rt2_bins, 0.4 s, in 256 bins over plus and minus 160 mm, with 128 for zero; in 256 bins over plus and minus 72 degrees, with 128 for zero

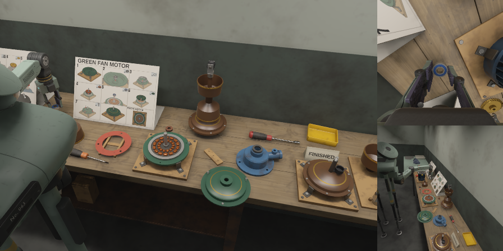R 774 371 62, 0 0 -100, -87 49 0, 33. Base. Camera -224 -529 934, 74 16 -65, 22 -98 1

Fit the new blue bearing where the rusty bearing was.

0 122 107 195 128 128 126 255 128 128 128
